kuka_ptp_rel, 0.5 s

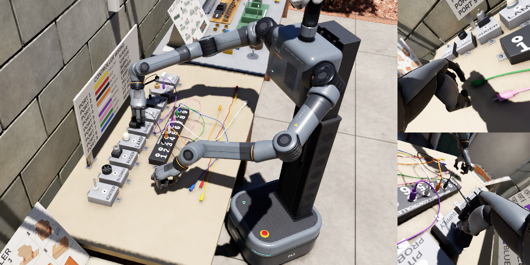R joints 47 45 -34 58 97 -68 -65, 673 -273 82, 3 10 -99, 38 92 10, 3, tips 17 35 123, 24 54 124, 6 54 124, -14 43 56. L joints 54 37 -70 73 42 -41 42, 704 105 34, 1 -1 -100, -95 32 -2, 10, tips 17 -28 107, 26 -64 109, 6 -44 75, -13 -40 67. Torso joints 743. Base. Camera 1090 1214 1361, -32 -67 -66, -91 41 3

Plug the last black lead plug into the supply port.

R: PTP_REL {A1 0.26, A2 -0.82, A3 -0.08, A4 -1.59, A5 0.06, A6 -0.20, A7 -0.75}
R: GRIP(0.0)
L: PTP_REL {A1 0.35, A2 -3.73, A3 -0.72, A4 -4.56, A5 -0.39, A6 1.48, A7 -0.57}
L: GRIP(9.9)
